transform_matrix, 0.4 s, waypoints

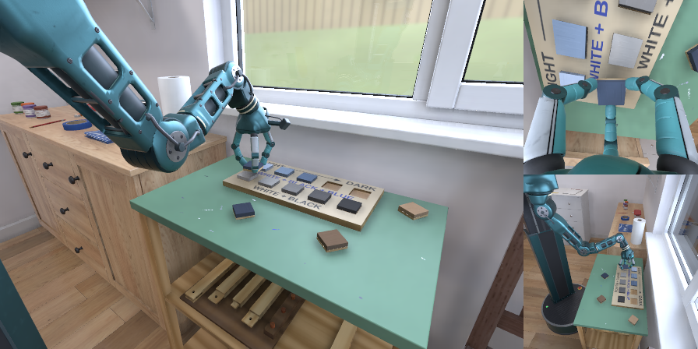R 404 389 821, 0 0 -100, -92 -39 0, 47, tips 0 -32 153, 29 17 152, -26 15 152. Base. Camera 275 -314 1107, 19 89 -41, 98 -22 -1
matrix: 0.391 -0.920 0.000 0.404 -0.920 -0.391 -0.001 0.389 0.001 0.000 -1.000 0.821; gripper: 0.047; thumb: 0.000 -0.032 0.153; index: 0.029 0.017 0.152; middle: -0.026 0.015 0.152
base: 0.000 0.000 0.000

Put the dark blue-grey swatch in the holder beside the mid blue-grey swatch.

matrix: 0.263 -0.965 0.000 0.548 -0.965 -0.263 -0.003 0.309 0.003 0.000 -1.000 0.819; gripper: 0.032; thumb: 0.000 -0.026 0.151; index: 0.021 0.013 0.150; middle: -0.022 0.012 0.151
